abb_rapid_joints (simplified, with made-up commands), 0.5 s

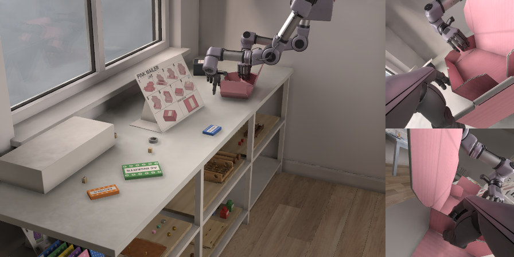R joints 0 -4 97 42 -101 -81, 344 -114 826, -13 14 -98, 0 99 14, 10, tips 15 36 124, 22 60 125, 5 62 125, -12 62 121, -31 62 109. L joints 20 -2 70 45 -87 -89, 495 108 826, 4 -17 -98, -3 98 -18, 83, tips 15 2 124, 25 -96 125, 5 -95 125, -11 -40 66, -27 -37 59. Torso joints 640. Base. Camera -43 2796 1793, 22 -89 -41, -97 -24 1
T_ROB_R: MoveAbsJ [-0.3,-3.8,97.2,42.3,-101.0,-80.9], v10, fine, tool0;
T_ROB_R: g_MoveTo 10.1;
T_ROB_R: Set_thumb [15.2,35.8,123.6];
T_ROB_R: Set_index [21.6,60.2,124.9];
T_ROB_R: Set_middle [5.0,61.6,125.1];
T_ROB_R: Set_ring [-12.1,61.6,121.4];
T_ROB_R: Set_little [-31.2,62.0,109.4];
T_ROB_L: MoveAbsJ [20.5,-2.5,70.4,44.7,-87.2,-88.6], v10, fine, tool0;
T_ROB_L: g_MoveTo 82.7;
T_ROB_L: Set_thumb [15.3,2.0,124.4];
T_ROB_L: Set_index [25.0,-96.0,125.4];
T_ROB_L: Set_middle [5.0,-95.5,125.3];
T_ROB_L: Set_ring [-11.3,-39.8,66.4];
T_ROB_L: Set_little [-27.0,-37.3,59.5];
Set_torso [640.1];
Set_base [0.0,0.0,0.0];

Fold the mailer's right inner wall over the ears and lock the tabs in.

T_ROB_R: g_MoveTo 0.0;
T_ROB_R: Set_thumb [18.3,65.7,110.5];
T_ROB_R: Set_index [20.5,43.4,119.2];
T_ROB_R: Set_middle [5.0,51.9,121.9];
T_ROB_R: Set_ring [-12.0,58.2,121.4];
T_ROB_R: Set_little [-30.8,59.2,109.4];
T_ROB_L: g_MoveTo 82.6;
T_ROB_L: Set_thumb [15.4,2.2,124.3];
T_ROB_L: Set_index [24.8,-95.9,125.5];
T_ROB_L: Set_middle [5.0,-95.7,125.3];
T_ROB_L: Set_ring [-11.3,-39.8,66.6];
T_ROB_L: Set_little [-27.0,-37.3,59.9];
Set_base [0.0,-0.1,0.0];
